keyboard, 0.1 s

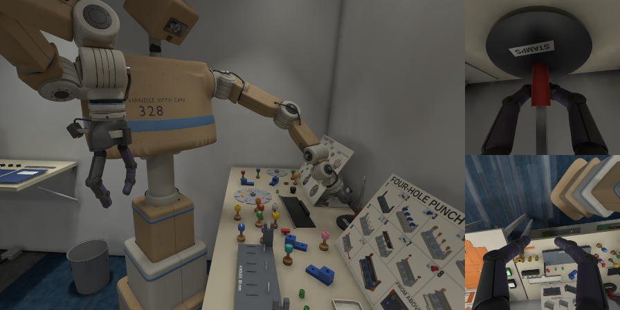R -227 202 450, 0 100 0, 24 0 97, 40, tips 0 -29 146, 0 28 147. L 511 463 859, 69 71 -14, 20 0 98, 0, tips 0 6 146, 0 -6 147. Base. Camera 1291, 0 26 97, 100 -1 0

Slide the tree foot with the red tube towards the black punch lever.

R> a1 L> a9 w2
